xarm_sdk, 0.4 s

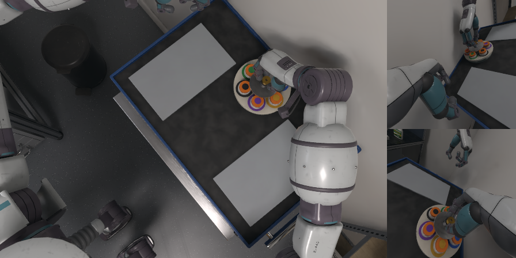R 842 74 105, 0 0 -100, 15 99 0, 18, tips 21 38 154, 34 77 155, 9 76 155. L 772 376 155, 0 0 -100, -82 58 0, 25, tips 24 -27 133, 25 -90 135, 9 -54 93. Base. Camera 486 -25 1042, 10 13 -99, 77 -63 0
right.set_servo_cartesian([841.8, 74.2, 104.6, -179.7, 0.1, 171.3])
right.set_gripper_position(126)
right.move_thumb(21.3, 38.4, 153.6)
right.move_index(34.1, 77.4, 155.0)
right.move_middle(9.3, 75.6, 155.2)
left.set_servo_cartesian([772.5, 376.2, 154.7, -180.0, 0.3, -125.2])
left.set_gripper_position(179)
left.move_thumb(24.3, -26.5, 133.3)
left.move_index(25.0, -90.2, 135.0)
left.move_middle(8.6, -53.8, 92.7)
base.move(0.0, 0.0, 0.0)

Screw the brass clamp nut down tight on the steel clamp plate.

right.set_servo_cartesian([840.8, 73.0, 103.6, -180.1, 0.4, 144.6])
right.set_gripper_position(3)
right.move_thumb(22.6, 51.9, 149.5)
right.move_index(32.2, 69.2, 153.0)
right.move_middle(8.3, 70.9, 152.0)
left.set_servo_cartesian([772.5, 376.0, 154.7, -180.0, 0.4, -125.2])
left.set_gripper_position(178)
left.move_thumb(24.1, -26.0, 133.3)
left.move_index(25.7, -90.0, 134.9)
left.move_middle(8.6, -54.1, 92.2)
base.move(0.0, 0.1, 0.0)
